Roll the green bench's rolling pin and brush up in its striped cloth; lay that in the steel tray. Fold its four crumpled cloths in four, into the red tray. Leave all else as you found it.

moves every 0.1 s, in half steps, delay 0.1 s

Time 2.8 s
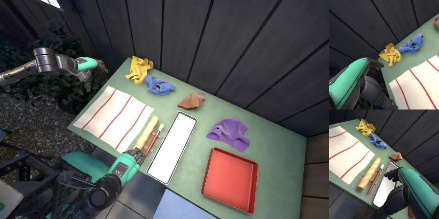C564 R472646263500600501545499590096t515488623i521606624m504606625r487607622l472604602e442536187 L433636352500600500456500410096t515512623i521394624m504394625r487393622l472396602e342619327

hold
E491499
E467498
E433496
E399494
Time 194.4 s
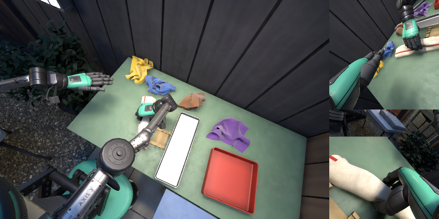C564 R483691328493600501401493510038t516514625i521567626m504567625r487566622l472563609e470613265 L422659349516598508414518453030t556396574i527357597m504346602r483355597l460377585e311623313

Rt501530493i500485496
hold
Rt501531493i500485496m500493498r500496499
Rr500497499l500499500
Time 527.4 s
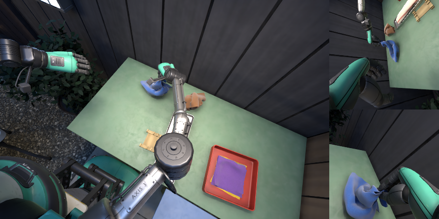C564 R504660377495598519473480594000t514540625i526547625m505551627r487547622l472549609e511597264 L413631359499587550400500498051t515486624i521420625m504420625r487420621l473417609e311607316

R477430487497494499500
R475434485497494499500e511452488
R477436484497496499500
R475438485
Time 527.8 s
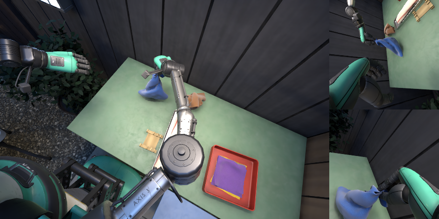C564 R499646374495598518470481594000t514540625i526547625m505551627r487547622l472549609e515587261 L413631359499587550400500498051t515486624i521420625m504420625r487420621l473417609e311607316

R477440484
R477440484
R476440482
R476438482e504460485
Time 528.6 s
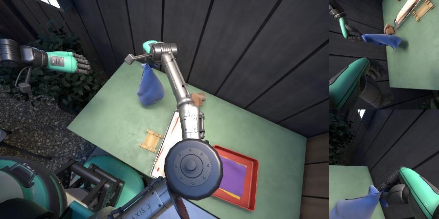C564 R489621367495598517469482593000t514540625i526547625m505551627r487547622l472549609e517570254 L413631359499587550400500498051t515486624i521420625m504420625r487420621l473417609e311607316

R475444478
R474448476
R475450474
R475454471
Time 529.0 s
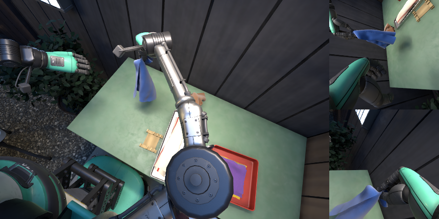C564 R484610363494598517469482593000t514540625i526547625m505551627r487547622l472549609e517564251 L413631359499587550400500498051t515486624i521420625m504420625r487420621l473417609e311607316

R476456468499498503500
R474458465499498506500e504478473
R473462460500498507500
R471464457500498507500
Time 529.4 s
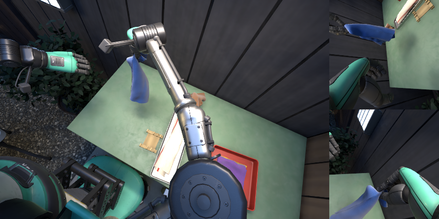C564 R478601356493598517469481593000t514540625i526547625m505551627r487547622l472549609e518560246 L413631359499587550400500498051t515486624i521420625m504420625r487420621l473417609e311607316

R471464454500498507500
R472472456500500507500
R477476460500500507500
R481482469
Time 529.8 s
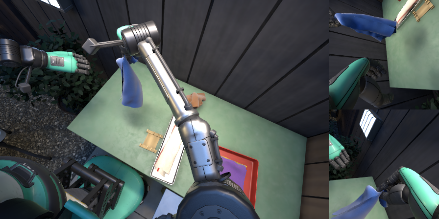C564 R472594347488598518469479593000t514540625i526547625m505551627r487547622l472549609e520557239 L413631359499587550400500498051t515486624i521420625m504420625r487420621l473417609e311607316

R487488477499498503500
hold
R498498497498500501500
hold
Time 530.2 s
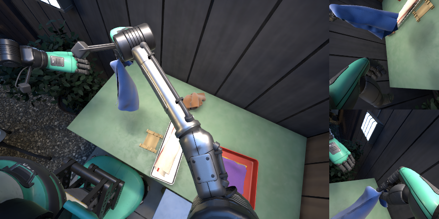C564 R469591342485597518469478593000t514540625i526547625m505551627r487547622l472549609e521557235 L413631359499587550400500498051t515486624i521420625m504420625r487420621l473417609e311607316

hold
hold
hold
hold
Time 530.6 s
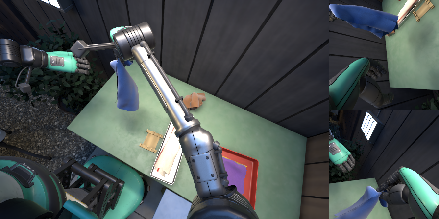C564 R469591342485597517469479593000t514540625i526547625m505551627r487547622l472549609e521557235 L413631359499587550400500498051t515486624i521420625m504420625r487420621l473417609e311607316

hold
hold
hold
hold
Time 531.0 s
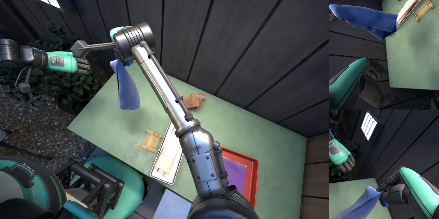C564 R469591342485597517469479593000t514540625i526547625m505551627r487547622l472549609e521557235 L413631359499587550400500498051t515486624i521420625m504420625r487420621l473417609e311607316

hold
hold
hold
hold
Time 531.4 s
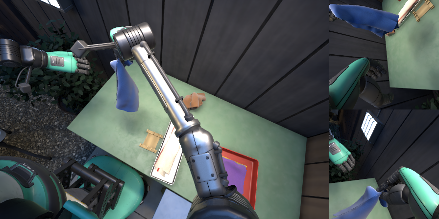C564 R469591342485597517469479593000t514540625i526547625m505551627r487547622l472549609e521557236 L413631359499587550400500498051t515486624i521420625m504420625r487420621l473417609e311607316

hold
hold
hold
hold
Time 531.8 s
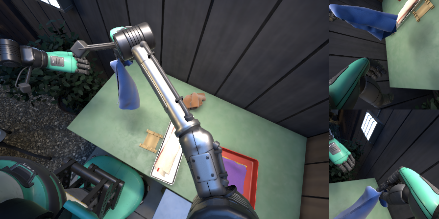C564 R469591342485597517469479593000t514540625i526547625m505551627r487547622l472549609e521557236 L413631359499587550400500498051t515486624i521420625m504420625r487420621l473417609e311607316

hold
hold
hold
hold
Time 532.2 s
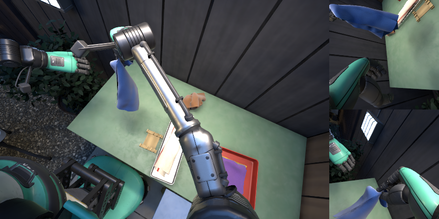C564 R469591342485597517469479593000t514540625i526547625m505551627r487547622l472549609e521557236 L413631359499587550400500498051t515486624i521420625m504420625r487420621l473417609e311607316

hold
hold
hold
hold
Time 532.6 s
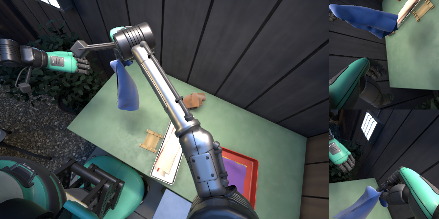C564 R469591342485597517469479593000t514540625i526547625m505551627r487547622l472549609e521557236 L413631359499587550400500498051t515486624i521420625m504420625r487420621l473417609e311607316

hold
hold
hold
hold
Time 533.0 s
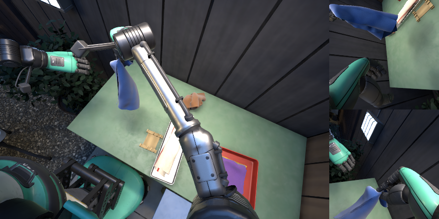C564 R469591342485597517469479593000t514540625i526547625m505551627r487547622l472549609e521557236 L413631359499587550400500498051t515486624i521420625m504420625r487420621l473417609e311607316

hold
hold
hold
hold
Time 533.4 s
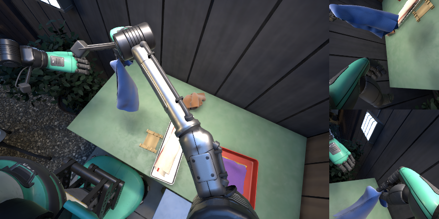C564 R469591342485597517469479593000t514540625i526547625m505551627r487547622l472549609e521557236 L413631359499587550400500498051t515486624i521420625m504420625r487420621l473417609e311607316

hold
hold
hold
hold
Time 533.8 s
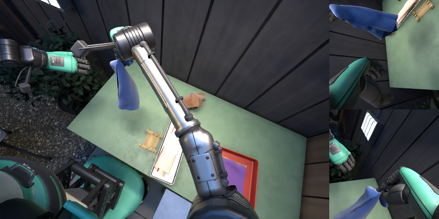C564 R469591342485597517469479593000t514540625i526547625m505551627r487547622l472549609e521557236 L413631359499587550400500498051t515486624i521420625m504420625r487420621l473417609e311607316

R499498498500504500500e498492497 L502500499496498501500t500498500i500501500m500501500r500501500l500502500
R501498497500508500500e496486493 L503500501492496498500t500494500i500505500m500505500r500505500l500506500
R501498497500514500500e495482489 L506500501486494497500
R499500496500518500500 L507502500481492496500t500495500i500505500m500505500r500505500l500505500
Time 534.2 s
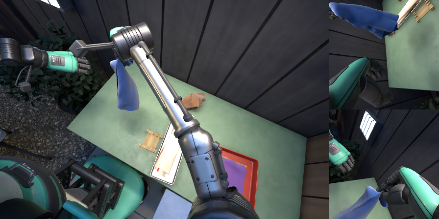C564 R469591342486597518472479594000t514540625i526547625m505551627r487547622l472549609e521555235 L414631359498588548400500496048t515484624i521422625m504421625r487421621l473420609e312607316

R501498494500522500500 L509500499476488497500t500499500i500501500m501500500r500503500
R501498494500526500500 L512502499472486495500t500493499i500503500m500502500
R500500493499528498500 L512502499472486495500t499500500i500500501m500501500r500501500
R500500493499528498500e483468492 L511502502472486495500t500492499i500504500m500503500
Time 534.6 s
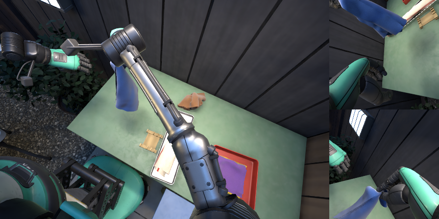C564 R470591341487597519484479596000t514540625i526547625m505551627r487547622l472549609e519551233 L415632358498594535401501490040t515480624i521426625m504425625r487426621l473425609e316610319

R500498493502526499500 L510502500472486495500t500502501i500501500m500501500
R500498493502526499500 L510502500472486495500m500501500
R502498492500528500500 L512502499472486495500
R503498493500528500500 L513502501472486495500
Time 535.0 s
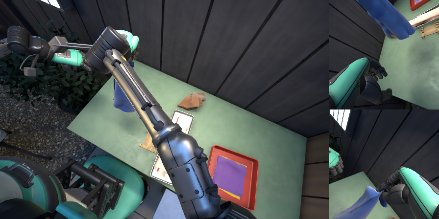C564 R470591340492597522505479598000t514540625i526547625m505551627r487547622l472549609e516546232 L418633357499599512402502478035t515478624i521428625m504427625r487427621l473425609e320612321

R501500494499526498500 L513504501472486495500
R501498494499526498500 L511504502472486495500
R500498493500526500500 L510504500474486491500
R500498493500526500500e491494511 L510502500477484487500
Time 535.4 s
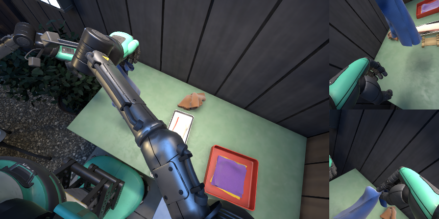C564 R470591338497597522524479595000t514540625i526547625m505551627r487547622l472549609e513542232 L420634357503600492405500468036t515479625i521428625m504428625r487427621l473425609e324614322

R500498493499524498500 L512504499477484487500
R500500493499524498500 L512504499477484487500
R500500493500524500500 L512504499477484487500
R500500493500524500500 L512504499477484487500
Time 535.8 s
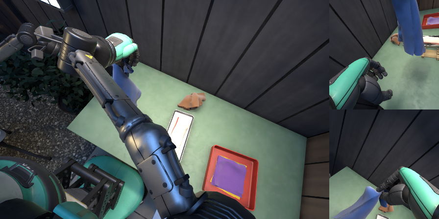C564 R471591337501597522540479589000t514540625i526547625m505551627r487547622l472549609e510540234 L423634356514596476409502458036t515479625i521428625m504428625r487427621l473425609e324617321

R500498493500524500500 L512504499475484485500
R500498493500524500500 L513504498477482484500
R500498493500524500500 L513504498477482487500
R500498493499524498500 L513506498477484487500
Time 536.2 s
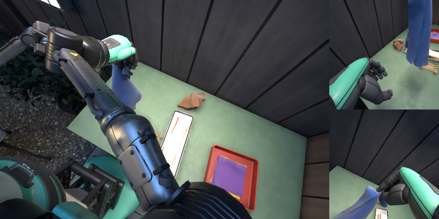C564 R471591336504597522554479582000t514540625i526547625m505551627r487547622l472549609e506537237 L426635356525590463414503448036t515479625i521428625m504428625r487427621l473425609e324619320

R500498493499524498500 L512504499477484487500
R500500493500524500500e472482512 L512504499477484487500
R500500493500526500500 L511504498477484484500
R500498493500526500500 L511506498480484482500
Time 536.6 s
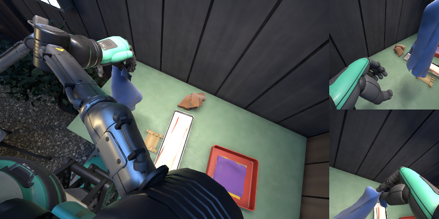C564 R471591334508597521568479570000t514540625i526547625m505551627r487547622l472549609e502534239 L429636355540578452422501437036t515479625i521428625m504428625r487427621l473425609e324622318

R500500493499526498500 L511504498481484479500
R501500494499526498500 L512504497483484478500
R501500494500526500500 L512504497483484478500
R500498493500526500500 L512506497483484478500
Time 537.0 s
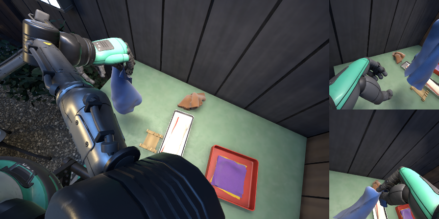C564 R471591333512597519580479556000t514540625i526547625m505551627r487547622l472549609e496532243 L432636355556564447430502429036t515479625i521428625m504428625r487427621l473425609e322626314

R500498493500526500500 L512504497483484478500
R500500493500526500500 L511506495483484478500
R501500494500526500500 L512504497481484479500e493518478
R501500494499526498500e471494515 L512506497482484481500
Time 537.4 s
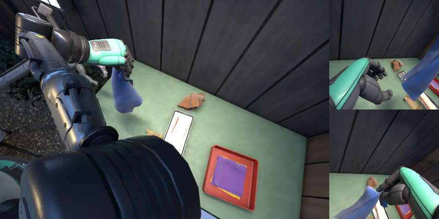C564 R471591331515597517589480540000t514540625i526547625m505551627r487547622l472549609e492531246 L435637354571547447439503421036t515479625i521428625m504428625r487427621l473425609e320631309

R501498494499524498500 L512504497485486481500
R501498494502520499500 L509504496486488483500
R499500496500514500500 L508502497490490485500
R501500497500510500500e499506513 L505502497493492490500
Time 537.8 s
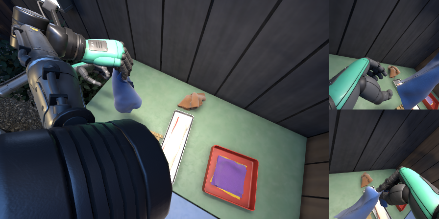C564 R472591330518597514595479524000t514540625i526547625m505551627r487547622l472549609e487530249 L438637354581531450447501415036t515479625i521428625m504428625r487427621l473425609e320635305

R499498498500506500500e504508509 L503502498
hold
R500500500
hold
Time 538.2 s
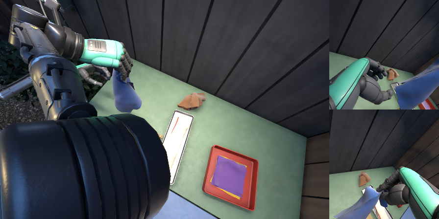C564 R472591330519597513596479519000t514540625i526547625m505551627r487547622l472549609e487531251 L439637353584526452451500413036t515479625i521428625m504428625r487427621l473425609e320636303

hold
hold
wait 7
L503500498499498498500t500494500i500505500m500505500r500505500l500505500
L508500497498496497500
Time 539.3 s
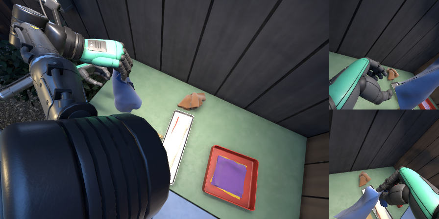C564 R472591330519597513596479519000t514540625i526547625m505551627r487547622l472549609e487531251 L439637353584526452450500413036t515479625i521428625m504428625r487427621l473425609e320636303

L511500495497494495500t500494500i500505500m500505500r500505500l500505500
L514500495498492494500t500497499i500502500m500501500r500503500l500503500
L515502494497490492500t501491498i500505499m500502500
L518502495497488492500t500499500i500501500
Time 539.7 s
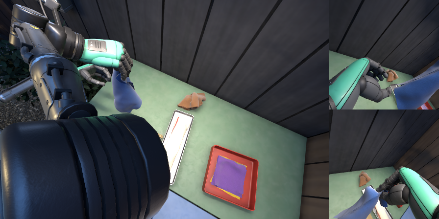C564 R472591330519597513596479519000t514540625i526547625m505551627r487547622l472549609e487531251 L441637353586523455454500411024t515472625i521433625m504433625r487432621l472431609e321637302

L520502494496488491500t500502500
L519504492496488491500
L519504492494488492500
L520502494496488493500
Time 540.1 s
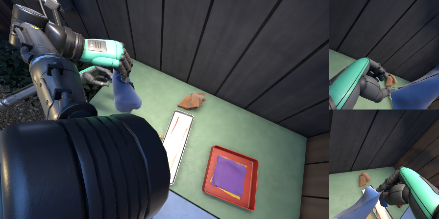C564 R472591330519597513596479519000t514540625i526547625m505551627r487547622l472549609e487531251 L445638352591516462462501408022t515472624i521435625m504434625r487433621l472432609e322640300

L518500495497488492500
L515502494497490492500
L511502495498492494500e509512489
L506500498e509508492
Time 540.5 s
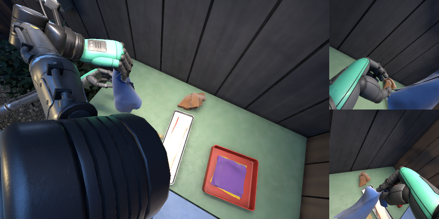C564 R472591330519597513596479519000t514540625i526547625m505551627r487547622l472549609e487531251 L448638351594511469468500405023t515472624i521435625m504434625r487433621l472432609e324642298

L503500501499498498500e505506494
Le502504496
hold
hold
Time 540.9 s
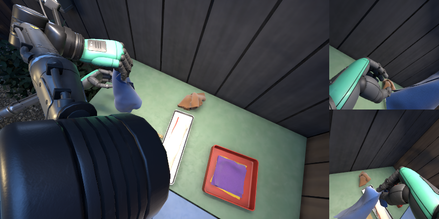C564 R472591330519597513596479519000t514540625i526547625m505551627r487547622l472549609e487531251 L450638351595508471471500404023t515472624i521435625m504434625r487433621l472432609e325643297

L502500499500502500500
L503500498500506500500
L504500499501510502500
L505502504501514502500e495474532
L506502505500516500500
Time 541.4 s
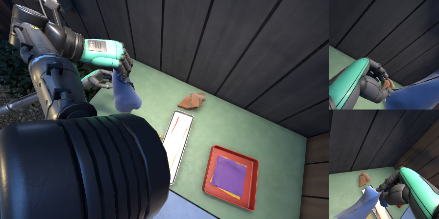C564 R472591330519597513596479519000t514540625i526547625m505551627r487547622l472549609e487531251 L450639351594508468468500405023t515472624i521435625m504434625r487433621l472432609e325641300

L506500505500516500500
L510500500500518500500
L510498500502520499500
L512500499500520500500
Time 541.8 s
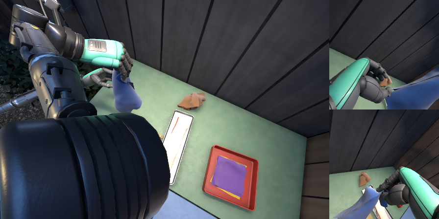C564 R472591330519597513596479519000t514540625i526547625m505551627r487547622l472549609e487531251 L452639351590509457457500410023t515472624i521435625m504434625r487433621l472432609e328642302

L512500499501518502500
L511500498501516502500
L511498498500514500500
L513498494500512500500
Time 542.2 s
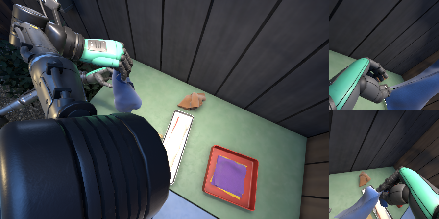C564 R472591330519597513596479519000t514540625i526547625m505551627r487547622l472549609e487531251 L454639350584509446446500416023t515472624i521435625m504434625r487433621l472432609e334644304

L514498493500510500500
L517498493500510500500
L517498493500510500500
L517498493500510500500
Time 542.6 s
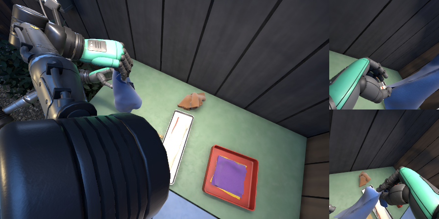C564 R472591330519597513596479519000t514540625i526547625m505551627r487547622l472549609e487531251 L457639349578509439438500421023t515472624i521435625m504434625r487433621l472432609e339644306

L515498494500508500500
L513494494
L508494494501502502500
L507490493
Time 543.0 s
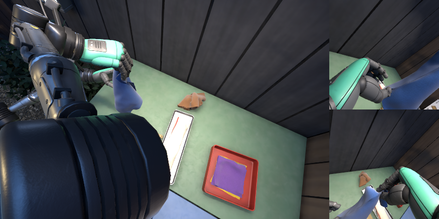C564 R472591330519597513596479519000t514540625i526547625m505551627r487547622l472549609e487531251 L460638347575509434434500425023t515472624i521435625m504434625r487433621l472432609e342644308

L505488494e496494508
L504490495e495496506
L501492497e498498504
L501496497e498498501
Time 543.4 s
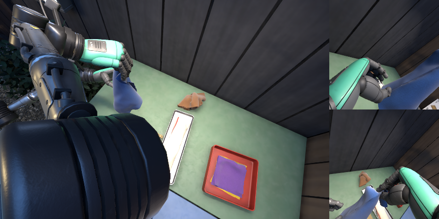C564 R472591330519597513596479519000t514540625i526547625m505551627r487547622l472549609e487531251 L461636346575509434434500425023t515472624i521435625m504434625r487433621l472432609e342643309

Le500498500
hold
hold
hold
L494500502
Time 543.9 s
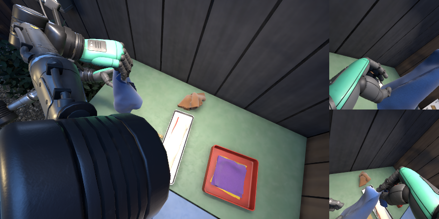C564 R472591330519597513596479519000t514540625i526547625m505551627r487547622l472549609e487531251 L461636346575509434434500425023t515472624i521435625m504434625r487433621l472432609e342643309

L487500506499502498500
L480502509
L475504512
L470506516500502500500
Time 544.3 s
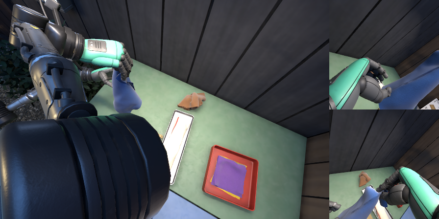C564 R472591330519597513596479519000t514540625i526547625m505551627r487547622l472549609e487531251 L458636347574509433433500426023t515472624i521435625m504434625r487433621l472432609e341643309

L468508517
L467510515500506500500
L467514512503508501500
L468518507503510501500
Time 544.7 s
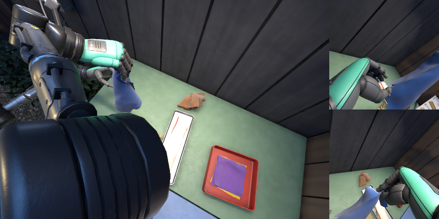C564 R472591330519597513596479519000t514540625i526547625m505551627r487547622l472549609e487531251 L451638351572509431431500428023t515472624i521435625m504434625r487433621l472432609e339643308

L468526500502512503500
L472526495502512503500
L479526487504512502500
L488526482503514501500
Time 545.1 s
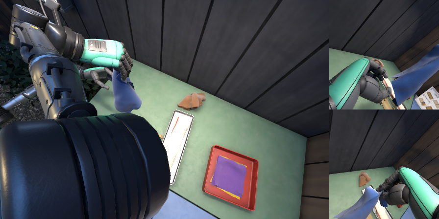C564 R472591330519597513596479519000t514540625i526547625m505551627r487547622l472549609e487531251 L445643350566512426426500433023t515472624i521435625m504434625r487433621l472432609e338642308

L494524477501514502500
L499522474501512502500
L502520474501510502500
L503514479501508502500
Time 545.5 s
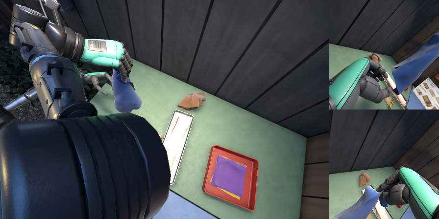C564 R472591330519597513596479519000t514540625i526547625m505551627r487547622l472549609e487531251 L444649345560513421420500440023t515472624i521435625m504434625r487433621l472432609e339643307

L503510483
hold
L501502497500502500500
hold
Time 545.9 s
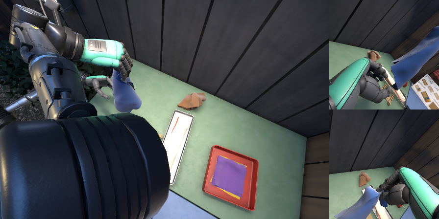C564 R472591330519597513596479519000t514540625i526547625m505551627r487547622l472549609e487531251 L444651343557514419418500442023t515472624i521435625m504434625r487433621l472432609e339644306

hold
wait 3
R502498499500496500500 L500498500500498500500
R502498499500490500500
R502496499500482500500 L499500503500496500500
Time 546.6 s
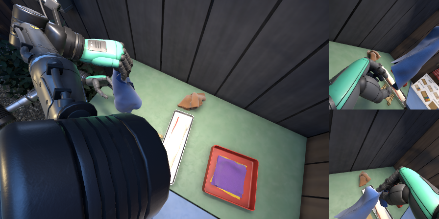C564 R472591330519597513596479520000t514540625i526547625m505551627r487547622l472549609e487531251 L444650343557514419418500442023t515472624i521435625m504434625r487433621l472432609e339644306

R502494499500476500500 L499500503500496500500
R502494499500472500500 L498500504500494500500
R501494502500468500500 L498500504500494500500e490496500
R501494502501466502500 L499500506500494500500
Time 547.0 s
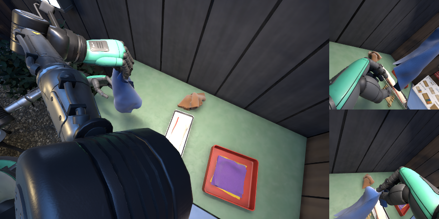C564 R472590330517597516591479535000t514540625i526547625m505551627r487547622l472549609e492531247 L444651343560513421420500440023t515472624i521435625m504434625r487433621l472432609e338644306

R503494501501466502500 L499498506500494500500
R503494501500466500500 L498498504500494500500
R503494501498464501500e534510468 L499498503500494500500
R502494499498464501500 L501500504500494500500
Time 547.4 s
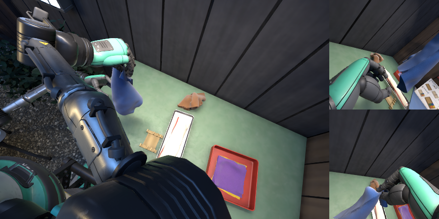C564 R472589330512597519580479556000t514540625i526547625m505551627r487547622l472549609e499533241 L444650345563514423423500437023t515472624i521435625m504434625r487433621l472432609e336644305

R502494499500466500500 L499500506500494500500
R503494501501466502500 L499500506500494500500
R501496502501466502500 L499498503500494500500
R503496501500466500500 L501498502500494500500
